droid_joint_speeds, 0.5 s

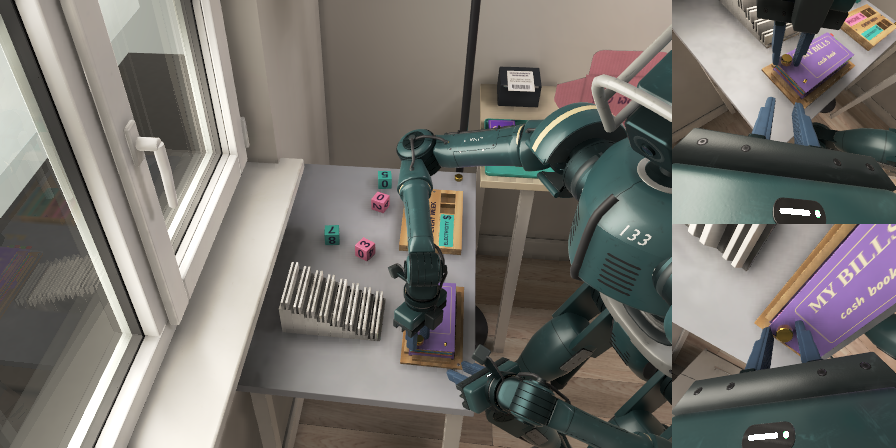R joints 67 42 -90 114 -113 83 134, 379 -143 41, 1 -1 -100, -87 -49 -1, 31. L joints -3 13 -26 122 -132 71 -42, 341 -23 70, 21 -80 -57, -97 -26 0, 25. Torso joints 352. Base. Camera 730 650 1161, -17 -72 -68, -96 28 -5

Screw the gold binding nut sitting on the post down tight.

[0.18, 0.00, -0.23, 0.01, 0.06, -0.16, -2.12, 0.71, 0.00, 0.00, 0.00, 0.00, 0.00, 0.00, 0.00, 0.77, 0.001, 0.000, 0.000, 0.000]
